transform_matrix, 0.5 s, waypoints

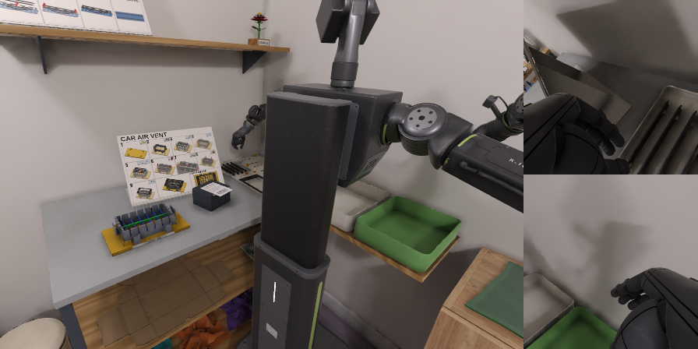R 324 -269 360, -11 51 -85, 98 18 -2, 81, tips 13 -10 103, 18 89 104, 3 90 105, -11 90 102, -24 88 86. L 269 663 147, 7 4 -100, 90 -44 5, 11, tips 12 -27 105, 20 -51 105, 6 -51 106, -8 -34 55, -18 -33 50. Base. Camera -624 -364 578, 66 63 -40, 70 -71 4
right matrix: -0.144 0.984 -0.109 0.324 0.840 0.180 0.512 -0.269 0.523 -0.017 -0.852 0.360; gripper: 0.081; thumb: 0.013 -0.010 0.103; index: 0.018 0.089 0.104; middle: 0.003 0.090 0.105; ring: -0.011 0.090 0.102; little: -0.024 0.088 0.086
left matrix: 0.437 0.897 0.069 0.269 0.897 -0.440 0.036 0.663 0.062 0.046 -0.997 0.147; gripper: 0.011; thumb: 0.012 -0.027 0.105; index: 0.020 -0.051 0.105; middle: 0.006 -0.051 0.106; ring: -0.008 -0.034 0.055; little: -0.018 -0.033 0.050
base: 0.000 0.000 0.000

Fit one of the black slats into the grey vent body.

right matrix: -0.143 0.983 -0.111 0.324 0.840 0.180 0.511 -0.267 0.523 -0.020 -0.852 0.360
left matrix: 0.089 0.995 0.054 0.218 0.994 -0.092 0.051 0.719 0.056 0.049 -0.997 0.046; ring: -0.008 -0.033 0.055; little: -0.018 -0.033 0.049
